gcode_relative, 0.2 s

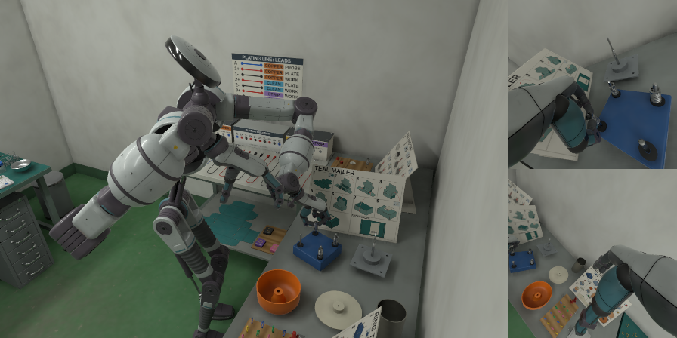R 348 -579 574, 1 0 -100, 100 0 1, 119, tips 21 -14 152, 30 130 154, 6 130 155. L 567 -99 105, 8 1 -100, -98 -17 -8, 5, tips 25 -39 134, 27 -73 135, 9 -56 78. Base. Camera 460 -1360 1127, -11 86 -51, 99 11 -3

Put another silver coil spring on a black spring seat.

T2 G91 G1 X0.3 Y0.1 Z-14.9 A0.0 B0.0 C0.0 S0.0
